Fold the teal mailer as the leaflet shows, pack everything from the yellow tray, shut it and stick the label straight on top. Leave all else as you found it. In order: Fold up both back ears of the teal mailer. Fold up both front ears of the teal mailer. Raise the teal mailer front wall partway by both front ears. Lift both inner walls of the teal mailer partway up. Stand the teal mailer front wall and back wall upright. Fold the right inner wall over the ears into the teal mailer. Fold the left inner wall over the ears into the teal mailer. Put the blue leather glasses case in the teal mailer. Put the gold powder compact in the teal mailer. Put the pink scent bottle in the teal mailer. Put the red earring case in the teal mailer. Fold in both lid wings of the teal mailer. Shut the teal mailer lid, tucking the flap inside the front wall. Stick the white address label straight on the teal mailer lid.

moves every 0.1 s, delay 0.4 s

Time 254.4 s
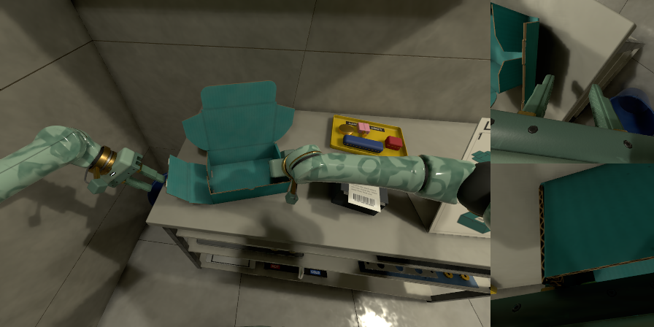C551 R527626346491579560401500485009e597565285 L433617327557582508419557489050e371566257 E498550

L537482506506495501500
L533487506508495501500
L529488506509494501500
L529492506509494501500
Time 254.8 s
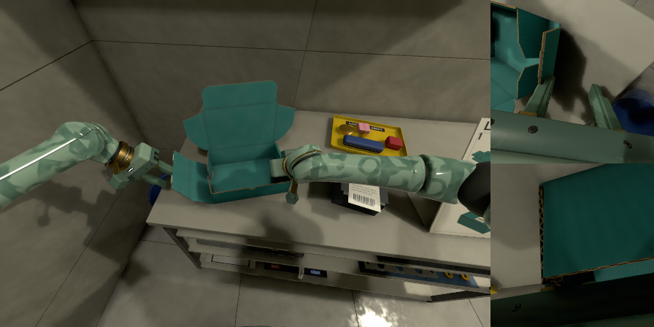C551 R528626346491579560401500485010e597565285 L446613329556582512419557487049e374568262 E498550

L529496506509494502500
L529499505510494502500
L528506505510493501500
L524512506509493503503
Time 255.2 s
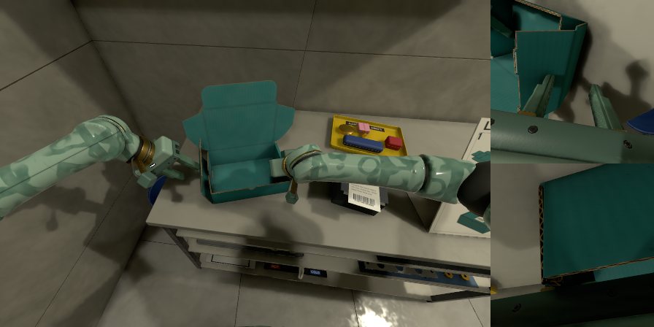C551 R527626346491579560401500485010e597565285 L461607331553581526419557487050e378569267 E498550

L515516512508494516500
L505518517506495529500
L498521517507495535500
L495523512508496533493
